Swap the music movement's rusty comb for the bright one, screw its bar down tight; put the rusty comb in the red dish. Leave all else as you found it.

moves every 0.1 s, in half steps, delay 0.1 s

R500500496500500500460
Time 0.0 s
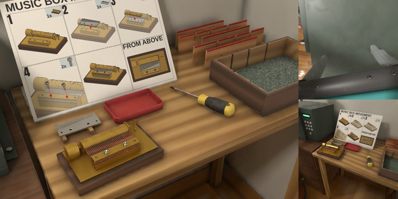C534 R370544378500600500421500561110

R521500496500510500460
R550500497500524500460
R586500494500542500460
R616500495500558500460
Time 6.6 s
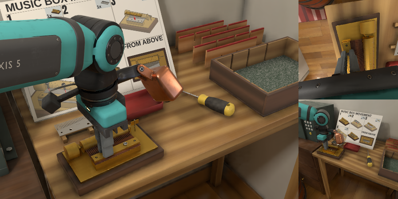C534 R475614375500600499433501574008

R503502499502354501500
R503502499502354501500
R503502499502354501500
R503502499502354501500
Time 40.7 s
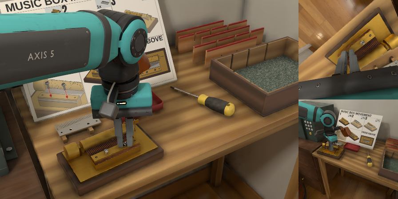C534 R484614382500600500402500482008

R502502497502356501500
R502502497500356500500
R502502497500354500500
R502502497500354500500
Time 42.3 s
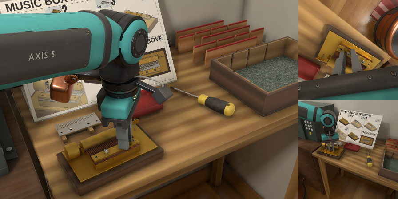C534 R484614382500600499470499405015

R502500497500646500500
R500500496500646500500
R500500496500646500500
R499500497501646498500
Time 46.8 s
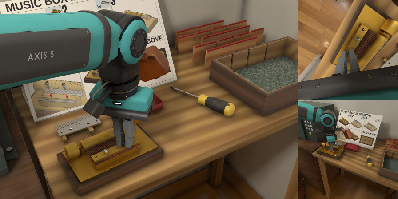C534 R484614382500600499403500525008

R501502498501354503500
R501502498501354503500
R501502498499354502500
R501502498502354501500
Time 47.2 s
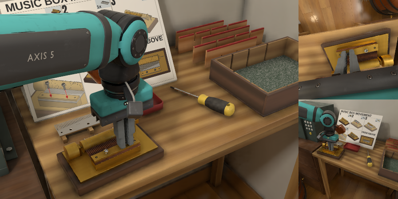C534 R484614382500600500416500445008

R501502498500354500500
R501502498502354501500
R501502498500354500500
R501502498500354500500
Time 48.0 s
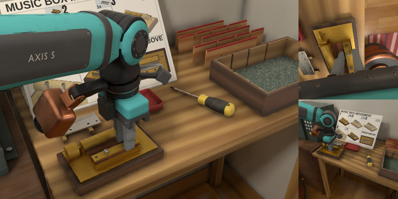C534 R484614382499600501562501421015

R499500497497636501500
R502500497500646500500
R502500497500648500500
R502500497500648500500
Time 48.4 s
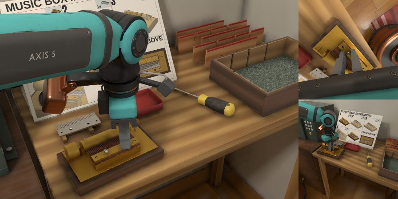C534 R484614382499600500501500400015

R499500497500646500500
R499502497500646500500
R500502496500646500500
R502502497500646500500
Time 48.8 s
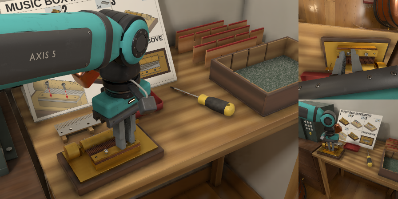C534 R484614382499600500434499425015

R502500497500646500500
R501500498500646500500
R501500498498646499500
R501500498498646499500
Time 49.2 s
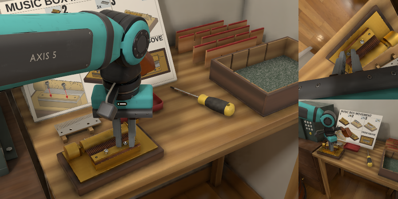C534 R484614382499600500400499509015

R501502498498646499500
R499502497498646499500
R499502497498646499500
R499500497498646499500
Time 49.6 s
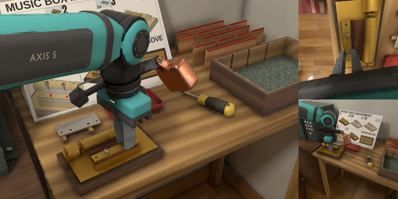C534 R484614382499600500440499580015

R501500498498646499500
R501500498498646499500
R501500498498646499500
R501502498498646499500
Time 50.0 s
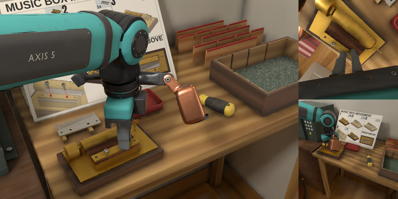C534 R484614382499600500519500598015

R502500497500646500500
R502502497499646502500
R502500497499646502500
R501502498499646502500
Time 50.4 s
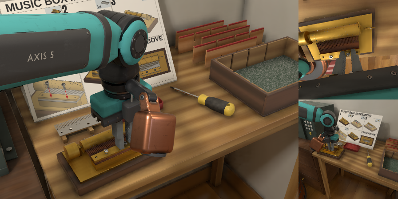C534 R484614382500600500585500552015

R501500498499640502500
R501500498500600500500
R502500497500556500500
hold
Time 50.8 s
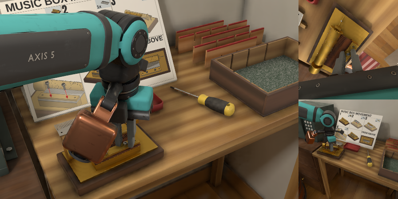C534 R484614382500600500597500477015

hold
hold
hold
R499502497500452500485
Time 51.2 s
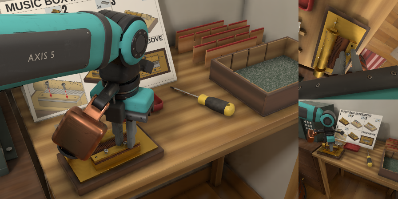C534 R484614382500600500595500469015

R501502498500406500500
R501502498500368500500
R501500498500358500500
R501500498502354501500
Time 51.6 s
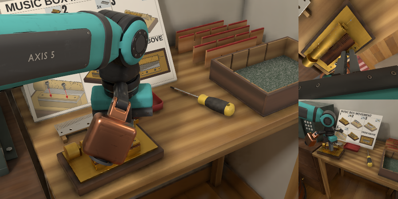C534 R484614382500600500598500518008

R501500498502354501500
R501500498502354501500
R501502498503354499500
R501502498503354499500
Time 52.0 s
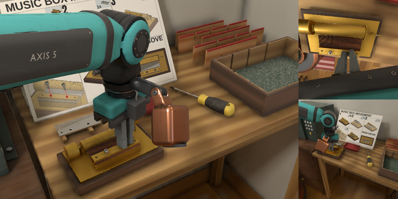C534 R484614382499600500561501579008

R501502498503354499500
R501502498503354499500
R501502498503354499500
R501502498504354500500
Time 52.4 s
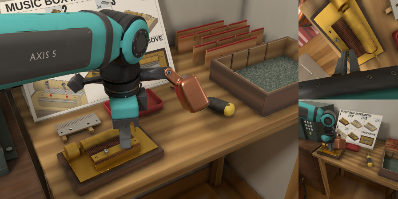C534 R484614382499600499483501599008

R501502498504354500500
R501502498503354502500
R501502498502354501500
R501502498502354501500
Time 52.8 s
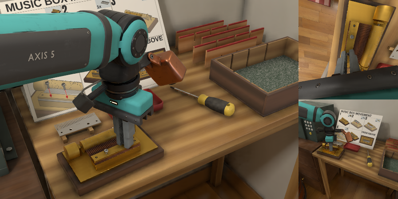C534 R484614382500600500410500545008

R501502498502354501500
R501502498502354501500
R501502498502354501500
R501502498502354501500
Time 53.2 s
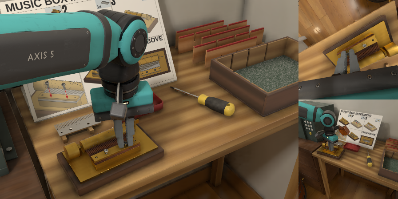C534 R484614382500600500407500464008

R501502498501354503500
R501502498501354503500
R501502498499352502500
R501502498500352500500
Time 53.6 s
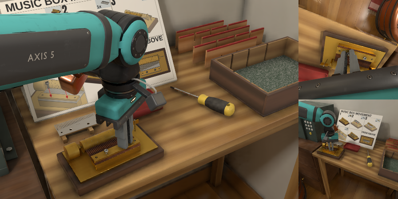C534 R484614382500600500464500407008

R501502498500354500500
R501502498500354500500
R501502498500370500514
R501502498500446500507
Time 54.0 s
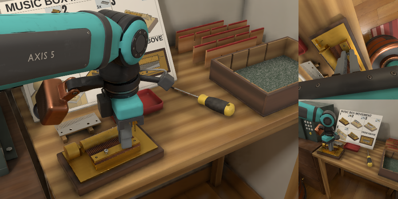C534 R484614382500600500545500411008

R501502498500536500500
R501500498500606500500
R499500497500638500500
R500500496500646500500
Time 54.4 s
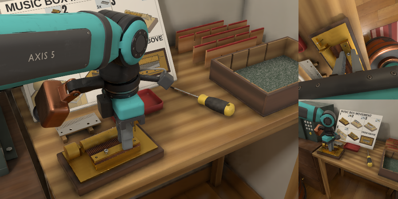C534 R484614382500600500531500405015

R502502497499648502500
R502500497500646500500
R501500498500646500500
R499500497500646500500
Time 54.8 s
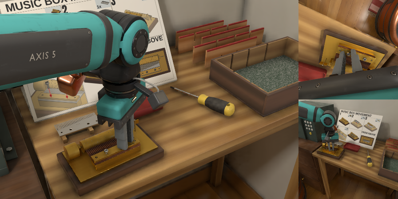C534 R484614382499600500450499413015

R499500497500646500500
R502502497500646500500
R502502497500646500500
R502502497500646500500
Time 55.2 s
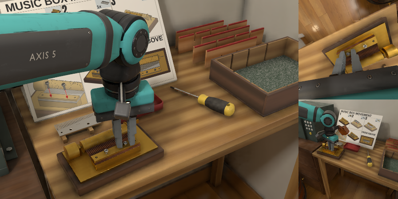C534 R484614382499600500402499478015

R499500497500646500500
R499500497498646499500
R501500498498646499500
R501502498498646499500
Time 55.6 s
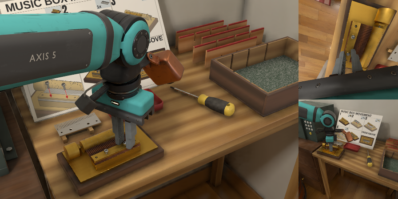C534 R484614382499600500413499549015

R501502498498646499500
R501502498498646499500
R501500498498646499500
R501500498498646499500
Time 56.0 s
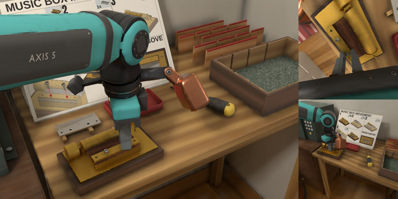C534 R484614382499600500488500599015

R501500498498646499500
R501500498498646499500
R501500498499648502500
R502500497499648502500
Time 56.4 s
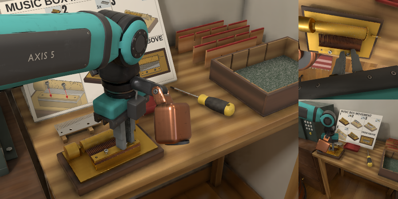C534 R484614382500600500565500576015

R502502497499646502500
R500502496499646502500
R499502497499638502500
R499500497500600500500
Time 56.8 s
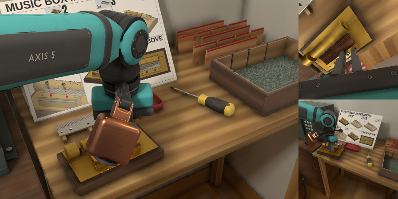C534 R484614382499600500600500502015

R501500498500556500500
hold
hold
hold
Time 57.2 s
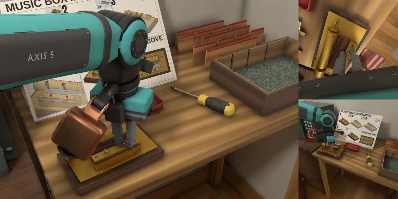C534 R484614382500600500595500468015

hold
R501500498500452500485
R501500498500406500500
R501502498500368500500
R501502498500356500500
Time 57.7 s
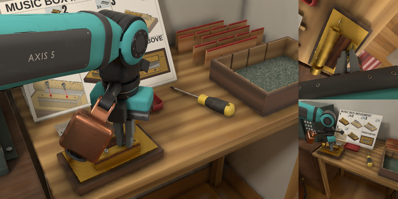C534 R484614382500600500599501488008

R502502497500354500500
R502502497502354501500
R502502497503354499500
R502502497503354499500
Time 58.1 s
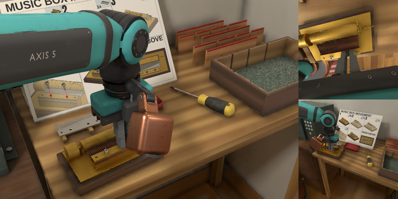C534 R484614382499600499576501564008

R501502498503354499500
R501502498503354499500
R501502498503354499500
R501502498503354499500
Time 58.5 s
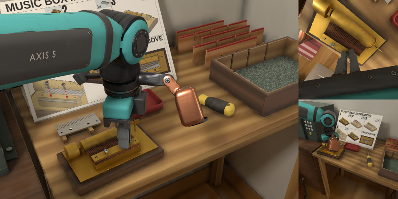C534 R484614382499600499504501600008

R501502498503354499500
R501502498503354499500
R501502498503354502500
R501502498503352502500
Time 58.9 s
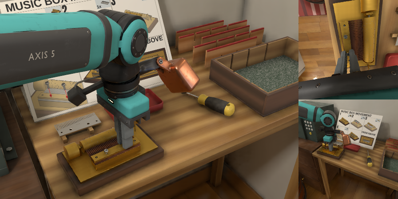C534 R484614382500600499429501570008

R501502498503352502500
R501502498502354501500
R501502498502354501500
R501502498502354501500
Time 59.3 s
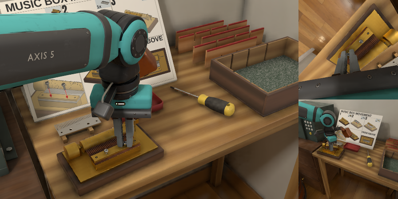C534 R484614381500600500400500494008

R501502498501354503500
R501502498501354503500
R501502498499354502500
R501502498502354501500
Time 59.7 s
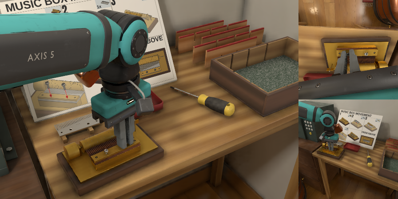C534 R484614382500600500437500422008

R501502498500354500500
R501502498502354501500
R501502498500354500500
R501502498500368500514
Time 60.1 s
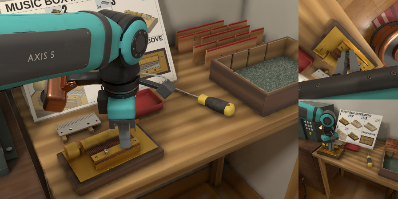C534 R484614382500600500516500401008

R501502498500446500507
R501502498500536500500
R499500497497606501500
R499500497497636501500
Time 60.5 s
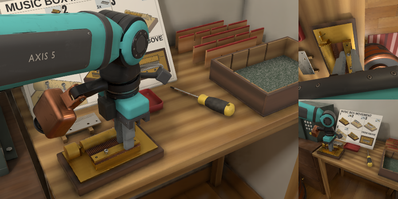C534 R484614382499600500556501417015

R500500496500646500500
R502502497500648500500
R502502497500648500500
R501502498500646500500
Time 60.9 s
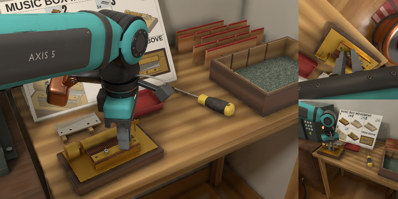C534 R484614382499600500490500400015

R501500498500646500500
R499500497500646500500
R500500496500646500500
R502502497500646500500
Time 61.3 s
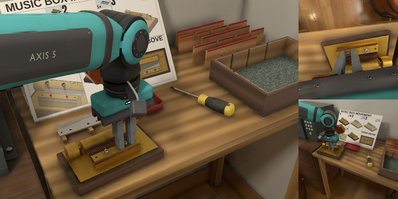C534 R484614382499600500414499449015

R502500497498646499500
R501500498498646499500
R501500498498646499500
R499502497499646497500
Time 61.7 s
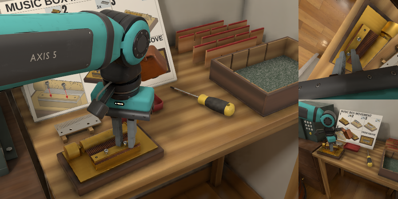C534 R484614382499600500404499530015

R499502497499646497500
R499500497498646499500
R501500498500646500500
R501500498500646500500
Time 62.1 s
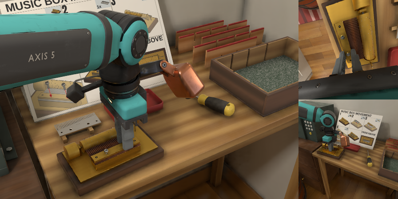C534 R484614382499600500458500591015

R501502498500646500500
R501500498497646501500
R501500498497646501500
R501500498497646501500
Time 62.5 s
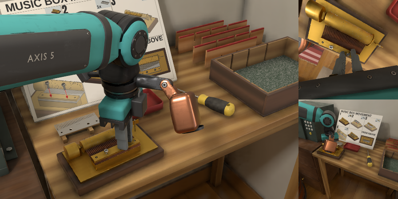C534 R484614382499600501539500592015

R502502497498646499500
R502502497500646500500
R502502497500648500500
R501500498499640502500
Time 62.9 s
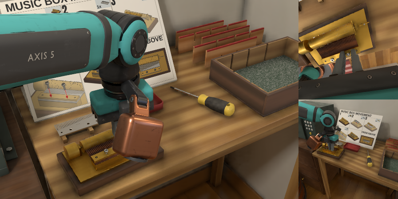C534 R484614382500600500594500533015

R501500498499600502500
R501500498499554502500
hold
hold
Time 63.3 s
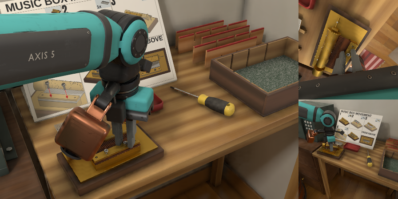C534 R484614382500600500596500471015

hold
hold
R501502498502454501485
R501502498502408501500
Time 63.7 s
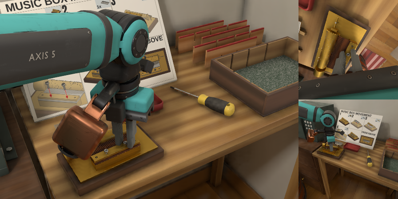C534 R484614382499600500595500470015

R502500497502370501500
R502500497501358498500
R502500497501354498500
R502500497501354498500
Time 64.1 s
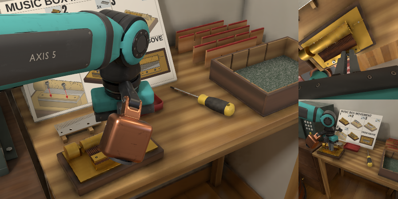C534 R484614382499600500593501537008

R502500497501354498500
R502500497503354499500
R502500497503354499500
R502500497503354499500
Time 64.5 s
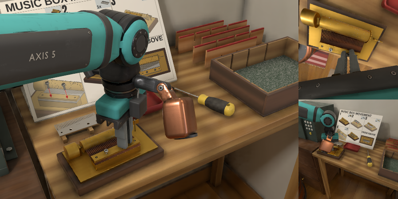C534 R484614382499600500544501590008

R502500497503354499500
R503500499503354499500
R503500499503354499500
R503500499503354499500
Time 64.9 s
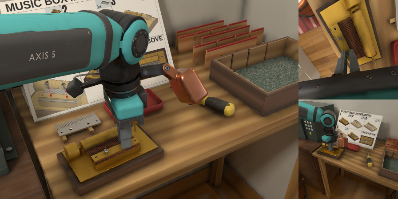C534 R484614382499600499454500589008

R503500499503352499500
R503500499503352499500
R503500499503354502500
R503500499503354502500
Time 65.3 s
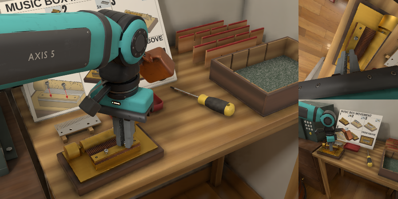C534 R484614381500600499403500525008

R501500498502354501500
R501500498502354501500
R501500498502354501500
R501500498502354501500
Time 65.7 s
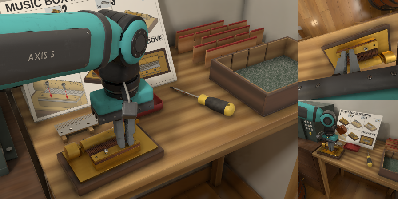C534 R484614382500600500411500454008

R501500498502354501500
R501500498500354500500
R501500498500354500500
R501500498500354500500
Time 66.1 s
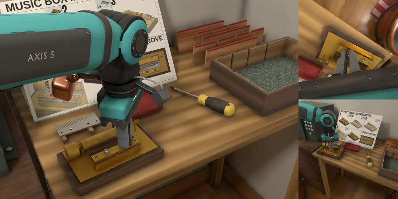C534 R484614382500600500484500401008

R501500498500354500500
R499500497500362500500
R499500497500400500500
R501502498500444500500
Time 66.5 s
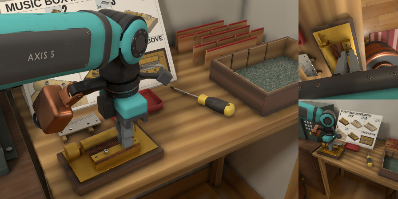C534 R484614382500600500561501420008

hold
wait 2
R500500496
hold
R500496496
